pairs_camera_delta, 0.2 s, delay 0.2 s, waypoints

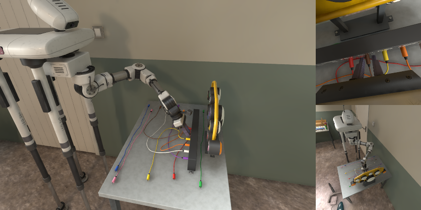R 178 164 1121, 52 79 34, -22 50 -84, 22. Base. Camera 1517, -3 -86 -50

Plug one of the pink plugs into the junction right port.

position x=-26 y=-32 z=+6 rotation rx=-0.2 ry=-4.1 rz=-2.4 | base forward=-1 left=+0 turn_left=+0.0
